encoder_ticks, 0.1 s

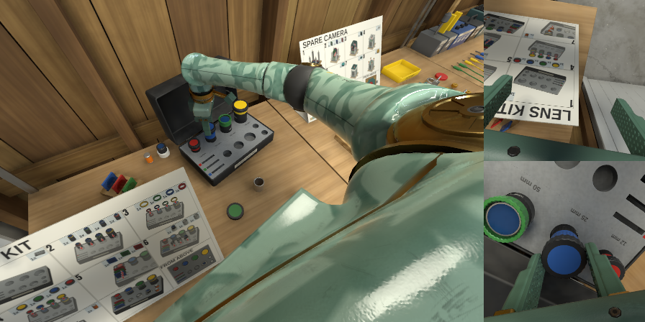R joints 63 34 -66 61 96 -99 6, 555 -312 909, 0 0 -100, -73 68 0, 46. L joints 80 62 -66 127 139 -131 94, 363 268 1127, -1 1 -100, 30 95 1, 110. Torso joints 418. Base. Head -42 55. Camera 95 -48 1444, 43 -38 -82, -67 -74 0
2766,2439,1291,2737,3141,921,2119,46,2955,2751,1299,3488,3632,560,3115,110,418,0,0,2048,1570,2673

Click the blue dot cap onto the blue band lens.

2756,2431,1292,2722,3124,942,2105,36,2955,2751,1299,3488,3632,560,3115,110,418,0,0,2048,1571,2673
